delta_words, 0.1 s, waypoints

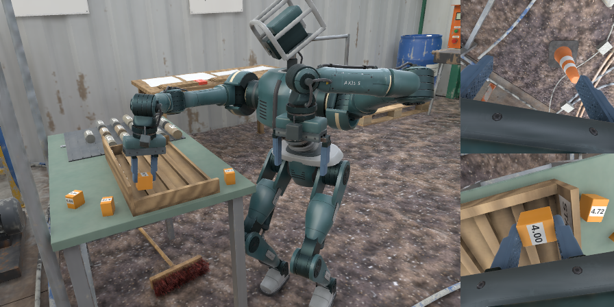R -270 415 902, -13 99 -7, -88 -15 -45, 41. L 153 344 775, 0 100 0, 81 0 -59, 110. Base. Camera 507, -2 37 93, 100 5 0

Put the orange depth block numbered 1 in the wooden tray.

R left 3 down 10 near 1 close 9 L right 0 B500500500
